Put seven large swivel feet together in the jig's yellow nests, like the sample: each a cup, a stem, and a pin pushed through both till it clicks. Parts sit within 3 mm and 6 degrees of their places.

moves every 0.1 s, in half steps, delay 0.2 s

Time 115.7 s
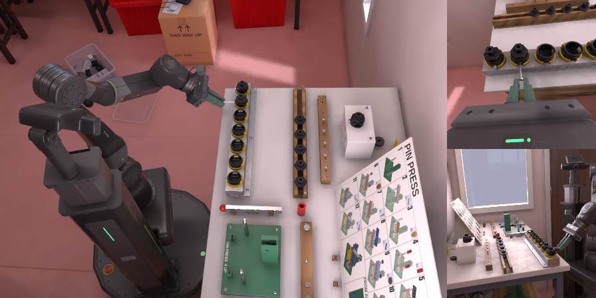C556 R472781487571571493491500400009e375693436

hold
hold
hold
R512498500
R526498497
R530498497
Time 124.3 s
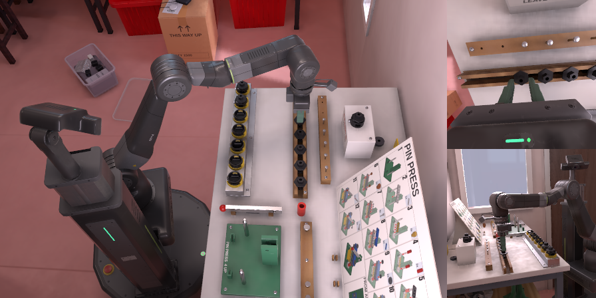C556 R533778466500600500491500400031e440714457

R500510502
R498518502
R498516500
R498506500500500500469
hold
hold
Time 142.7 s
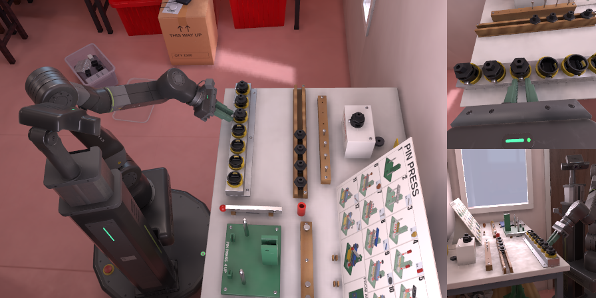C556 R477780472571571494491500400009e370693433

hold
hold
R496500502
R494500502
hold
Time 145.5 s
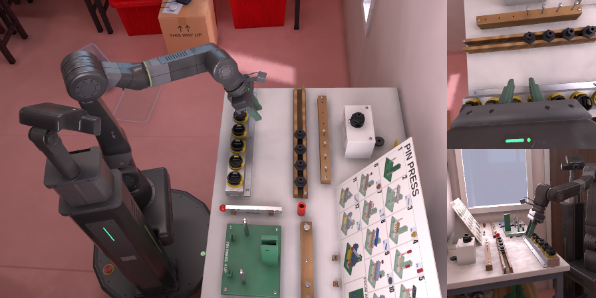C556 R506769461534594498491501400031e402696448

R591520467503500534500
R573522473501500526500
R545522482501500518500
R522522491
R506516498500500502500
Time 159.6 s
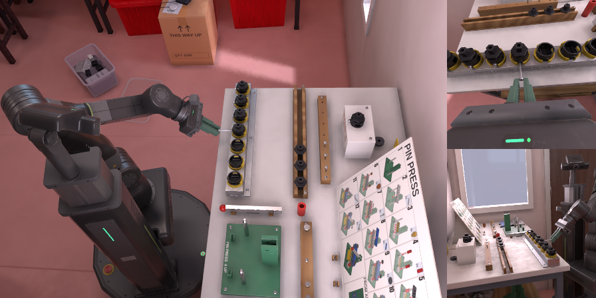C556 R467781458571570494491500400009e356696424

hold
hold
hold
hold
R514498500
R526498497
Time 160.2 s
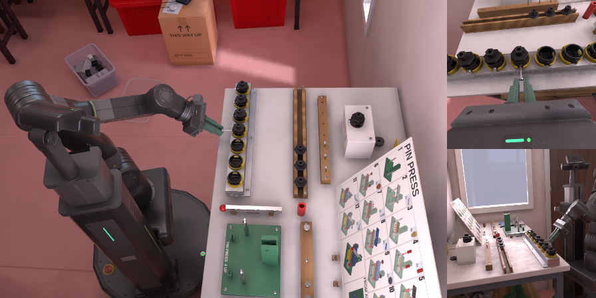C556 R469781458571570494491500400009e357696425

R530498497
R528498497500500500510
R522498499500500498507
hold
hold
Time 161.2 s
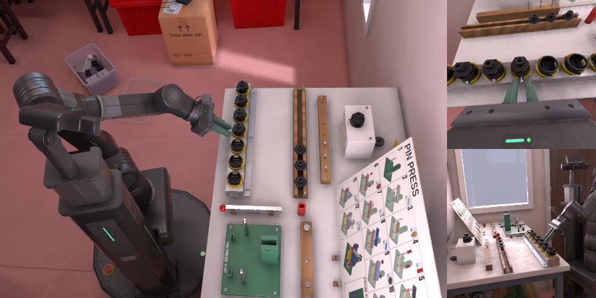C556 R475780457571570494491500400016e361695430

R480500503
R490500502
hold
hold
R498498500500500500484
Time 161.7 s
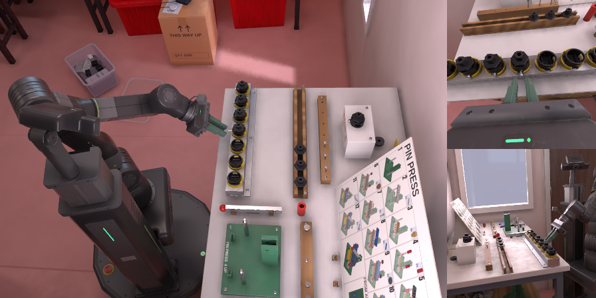C556 R472781457571570494491500400016e359695427

hold
hold
hold
hold
hold
R502500500
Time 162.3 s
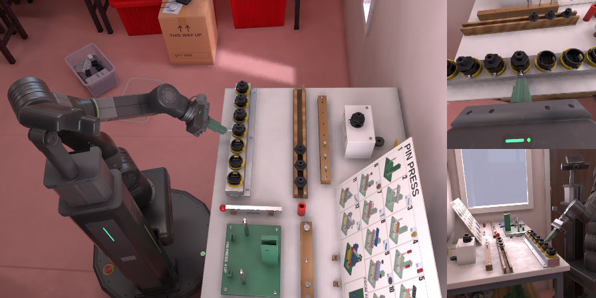C556 R472780457571570494491500400000e358695427

R508500500
R516500499
R518500499
R518500499500500500500
R516500499
R516500499
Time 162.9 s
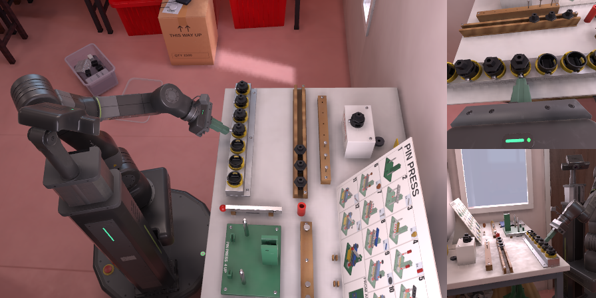C556 R474780457571571494491500400000e361695429

hold
hold
R506498500
R502498502500500498515
hold
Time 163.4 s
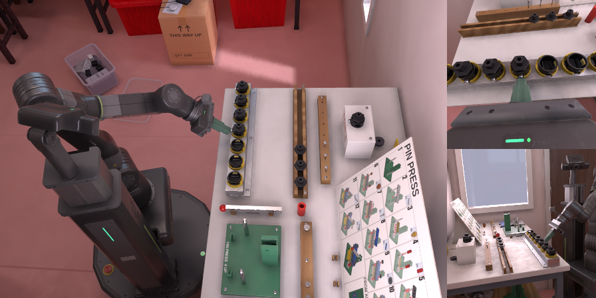C556 R475780457570571494491500400000e361695430

R502500500
hold
hold
R500500500
hold
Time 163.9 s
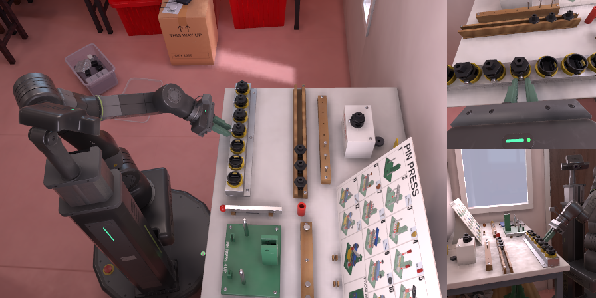C556 R476780457571570494491500400015e361695430

R500500502
R500500502500500500485
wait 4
R498498500
R496498500
hold
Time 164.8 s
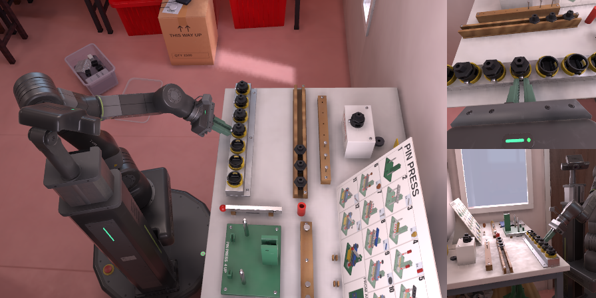C556 R476781457571570494491500400009e361695430

R496500500
hold
hold
R498500500500500500510
R498500500500500500507
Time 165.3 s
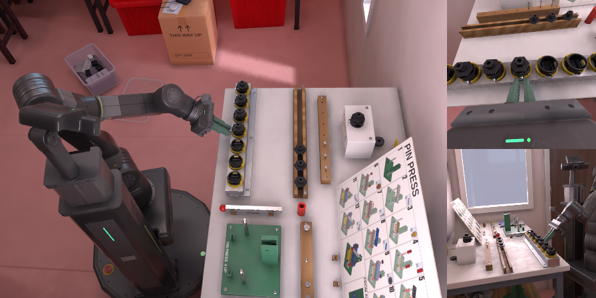C556 R475780457571570494491500400009e361695429

hold
hold
R496498502
R486490502
R476476503
R482450503
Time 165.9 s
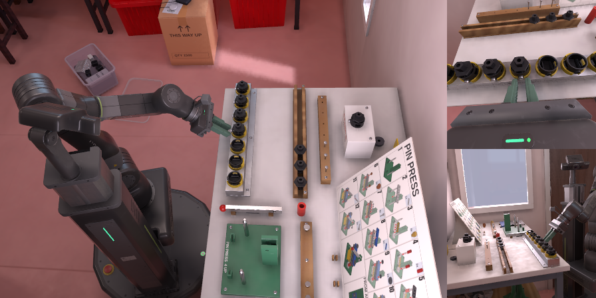C556 R474780457571570494491500400016e359695428

R498432500500500504515
R524438491500500512500
R549458484501500520500
R577484475503500528500
R597504467503502536500
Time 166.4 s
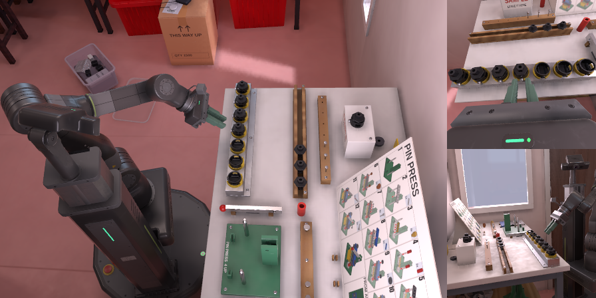C556 R475766456567574494491500400016e357696427

R605516462503502540500
R607520462503500540500
R605520462503500540500
R605520464503500540500
R603520464503500540500
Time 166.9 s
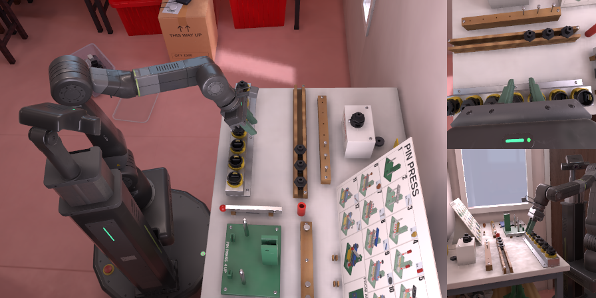C556 R502769447537593497491500400031e395694444

R597520465503500538500
R581522469503500530500
R561522478503500522500
R534520489500500512500
R514520496
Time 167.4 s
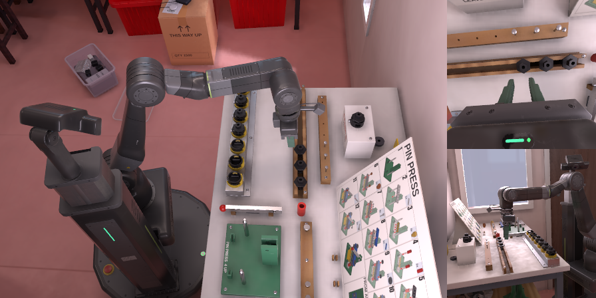C556 R527775438504600500491501400031e435709445

R502510500500500500500
hold
hold
hold
hold
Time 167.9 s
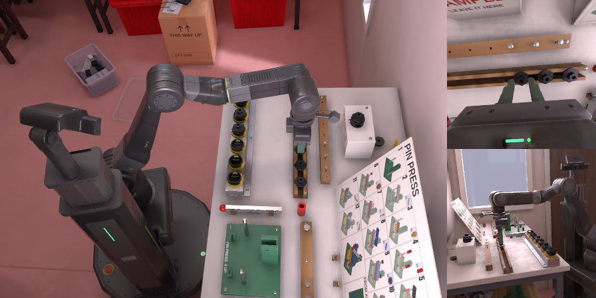C556 R530778437500600501491501400031e438711445

hold
R496498502
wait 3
R498510502
R498520502498500500500
R498516500
R498506500500500500469
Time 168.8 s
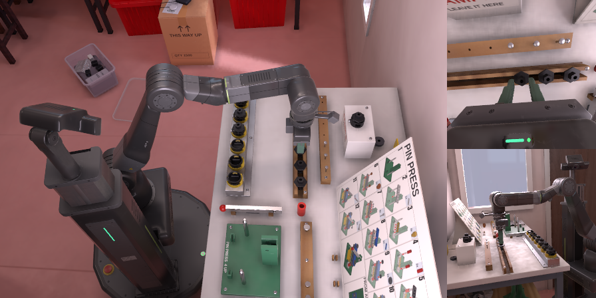C556 R530781437500600500491500400031e438711445

hold
hold
hold
hold
hold
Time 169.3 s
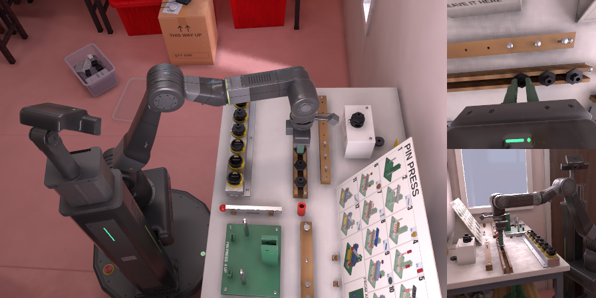C556 R530782437500600500491500400017e438711445

R498496502
R498478502
R496460500500502500500
R488454500500510500500
R478458503500520500500
R458464505500536500500
R442472506500550500500
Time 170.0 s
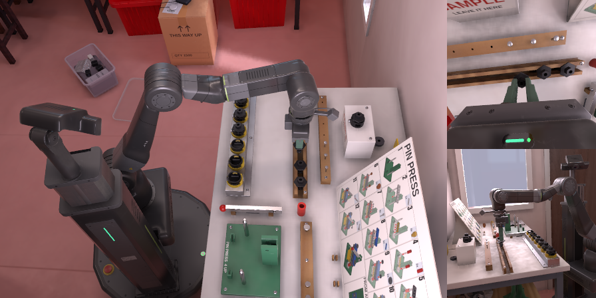C556 R527772438500600500480500402017e435709445

R430476508500562500500
R424480509500568500500
R420482509500572502500
R420482509500572502500
R422480509500572500500
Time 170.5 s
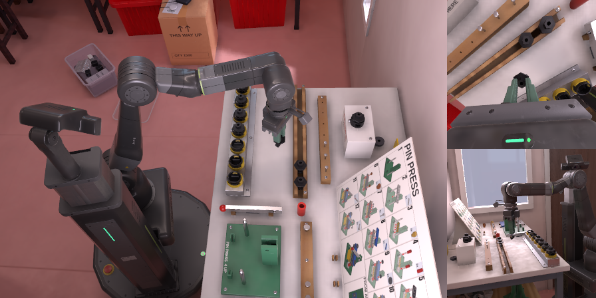C556 R510767439500600500432500426017e417700445

R422480509500572500500
R422482507500572500500
R424486507500570500500
R432496506500562502500
R446508506500550502500
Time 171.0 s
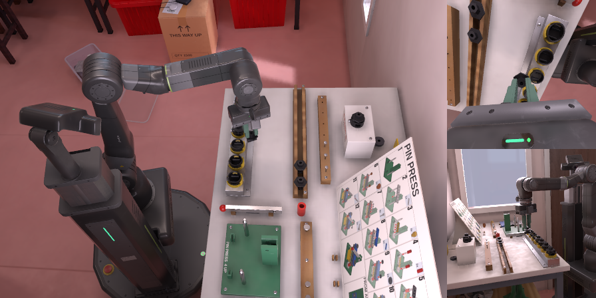C556 R489763441501600500401501484017e397694443

R468520505500530500500
R484524503500512500500
R494516500
hold
hold
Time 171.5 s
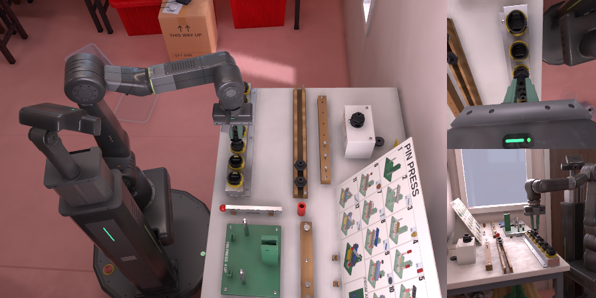C556 R482767441499600500400499509017e390693442

R500512502
R500526500500500498500
R498528500
R498522500
R498512502
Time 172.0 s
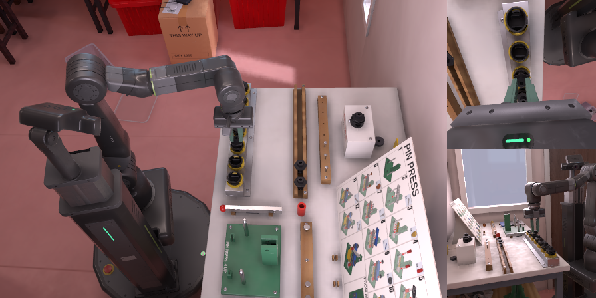C556 R482771441500600500400500509017e391694442

hold
hold
R498500500
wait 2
R498500500500502500510
hold
R498500500500500500500
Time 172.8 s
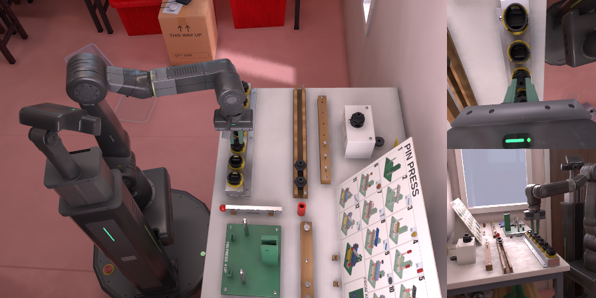C556 R482773441500600500400500509017e391694442

hold
hold
hold
R500490502
R502474502
R520468499508504498496
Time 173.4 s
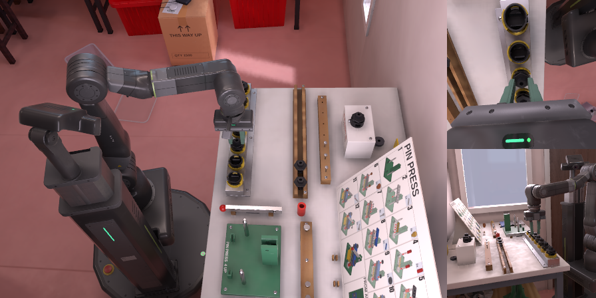C556 R482772441500600500400500509027e391694442

R550474498518510497500
R582486497526516497500
R602498498534518495500
R614504498538520491500
R616506498538522489500
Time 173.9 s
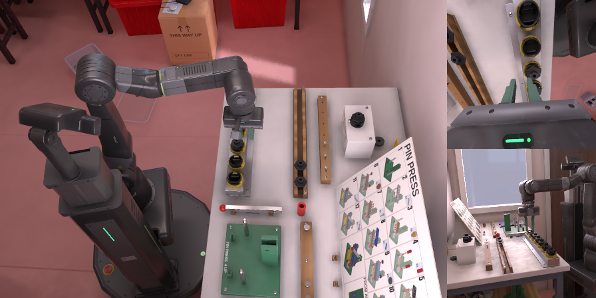C556 R495767441502599515402499518023e405696441

R616506498538522487500
R616506498537522485500
R616506498537522483500
R616506500535522483500
R604508498531520483500
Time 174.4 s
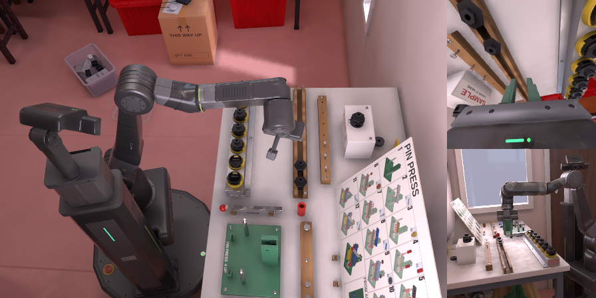C556 R527769441518587546407499537023e428705435

R586512499525518485500
R558514502518512487500
R528518503510506492500
R508514502504504496500
R500508502
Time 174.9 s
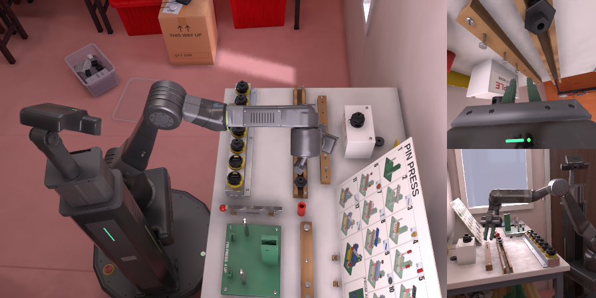C556 R550773440534572560413500550023e440713431

R498502502
hold
hold
R498508502
R500518500500498500500
R500516500
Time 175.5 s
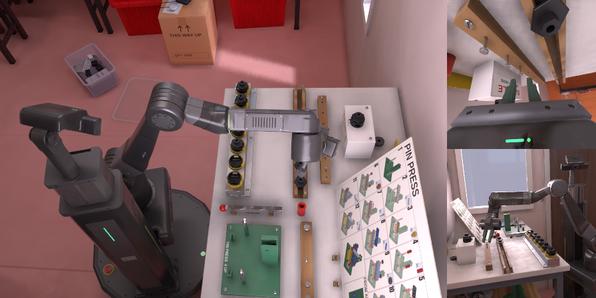C556 R550775440536571561414500551023e440713430

R498506500500500500478
hold
R498498502
hold
hold
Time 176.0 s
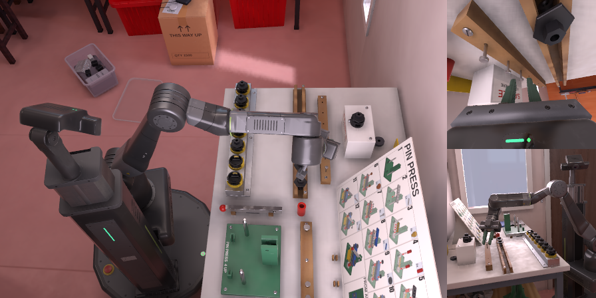C556 R550778440536571561414500551023e441713430

hold
R498496502
R498478502
R496460502
R492454502496496500500
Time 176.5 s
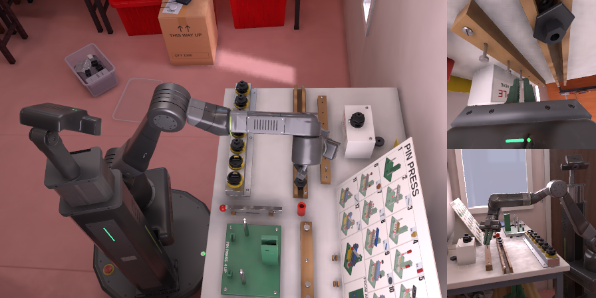C556 R550775440536571561414500551009e441713430

R484458503494490504500
R470468503488480506500
R454480504480472509500
R436488504470460511500
R424492505462452511500
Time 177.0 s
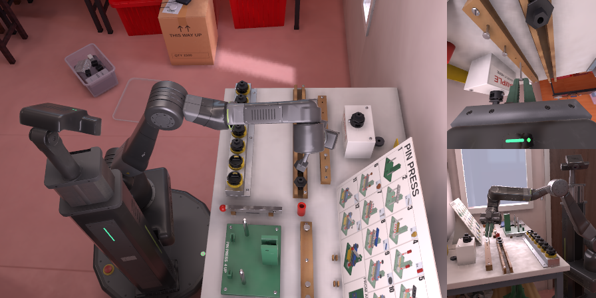C556 R544767441525577558408500538009e439712432

R418496507460448509500
R418498507458448505500
R416498505458448501500
R416498505458448497500
R418498505458448493500
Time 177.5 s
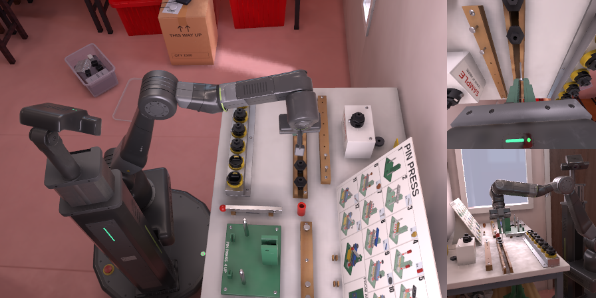C556 R524766441499595531400501493009e432707439

R418498505460448489500
R418496505462448487500
R418496505461448483500
R418496505465448479500
R418496503467448475500
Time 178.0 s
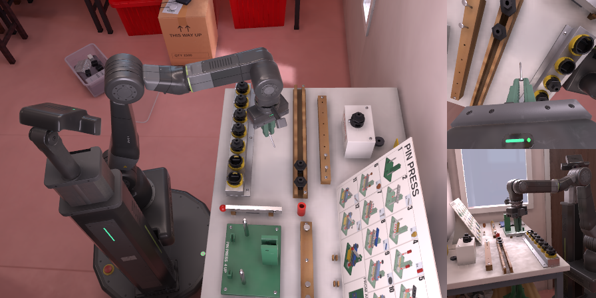C556 R500765442506599491418500443009e408697445

R418496503471450471500
R418498505473450469500
R418498505477448467500
R418498505481448467500
R418500503485450465500
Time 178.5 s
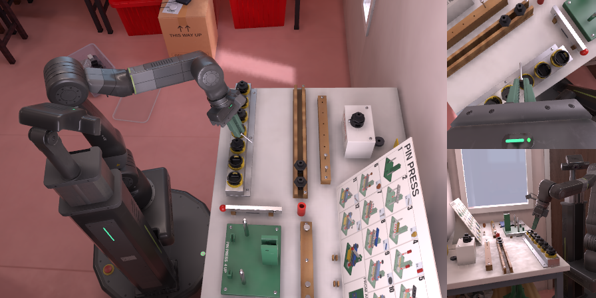C556 R480765443538590478450500413009e370693437

R424506503489452464500
R436520504493460470500
R452536504495470478500
R476556503498482486500
R494564502
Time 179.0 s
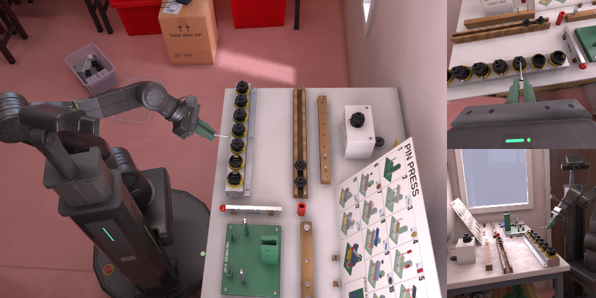C556 R462769443568572492488500401009e339702418

R506552502
R512532500
R510516500
hold
hold
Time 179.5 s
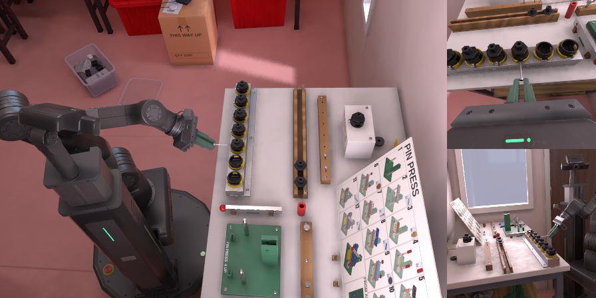C556 R463780443570571494491500400009e343700423

hold
hold
hold
R500500500
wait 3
R504502500
R506502500
R510502502
R514500502
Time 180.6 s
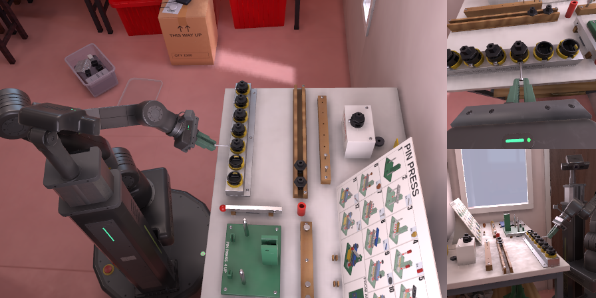C556 R464781443570571493491500400009e344700424

R518500499
R516500497
R510500500
hold
hold
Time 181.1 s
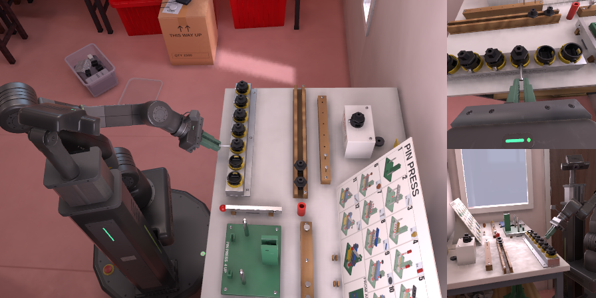C556 R467781443570571494491500400009e348698427

hold
R512498498
R526498497
R530498497
R528500497500500500510
R522498497500500498507
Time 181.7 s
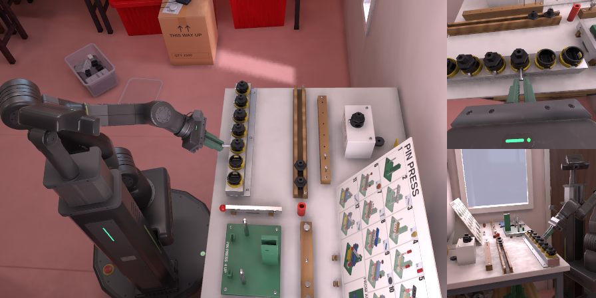C556 R471781442570571494491500400009e351697429

hold
hold
R498500500
R488500502
R478500503
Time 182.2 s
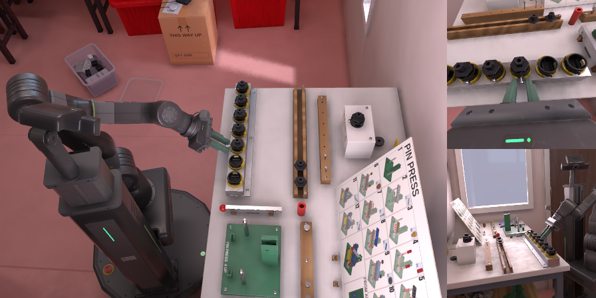C556 R474780442570571494491500400016e354696431

R480498503
R490498502
hold
hold
R500500502500500500484
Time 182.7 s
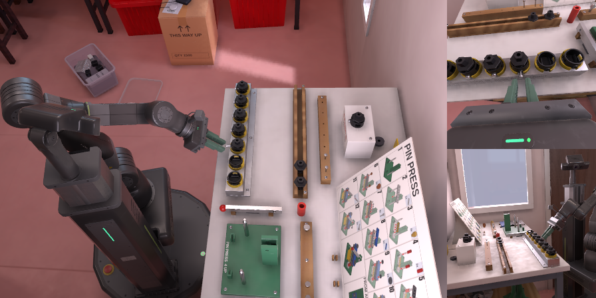C556 R471780442571571494491500400016e350697429

hold
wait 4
R500500500
R508500500
R514500500
R518500499
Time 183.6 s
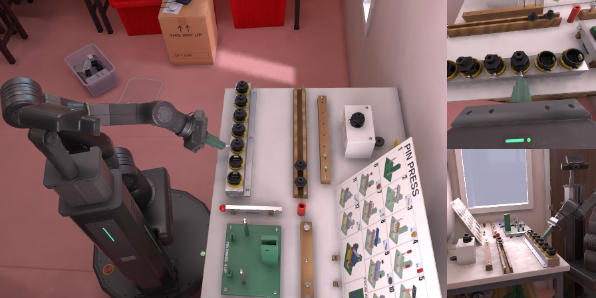C556 R471780442571571494491500400000e351697429

R520498499
R520500499
R516500499
hold
hold
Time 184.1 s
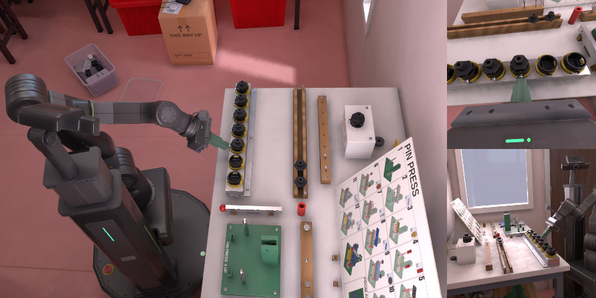C556 R474781442570571493491500400000e354696431

hold
R506498502
R502498502500500498515
hold
hold
hold
